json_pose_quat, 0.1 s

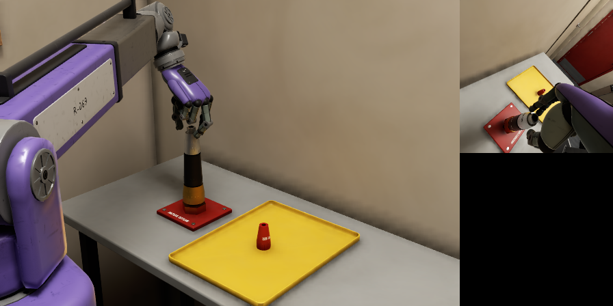R 603 389 1004, -5 18 -98, 33 -93 -18, 29, tips 10 23 121, 26 65 123, 7 69 123, -8 28 66, -17 30 56. Base. Camera -110 -681 1483, 56 73 -39, 79 -61 -1
{"arm": {"position": [0.603, 0.389, 1.004], "rotation": [0.091, -0.981, -0.170, 0.010], "gripper": 0.029, "thumb": [0.010, 0.023, 0.121], "index": [0.026, 0.065, 0.123], "middle": [0.007, 0.069, 0.123], "ring": [-0.008, 0.028, 0.066], "little": [-0.017, 0.030, 0.056]}, "base": [0.000, 0.000, 0.000]}

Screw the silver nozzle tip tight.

{"arm": {"position": [0.604, 0.370, 1.043], "rotation": [0.063, -0.970, -0.236, 0.012], "gripper": 0.039, "thumb": [0.012, 0.019, 0.121], "index": [0.025, 0.073, 0.123], "middle": [0.007, 0.074, 0.123], "ring": [-0.008, 0.028, 0.069], "little": [-0.017, 0.030, 0.060]}}
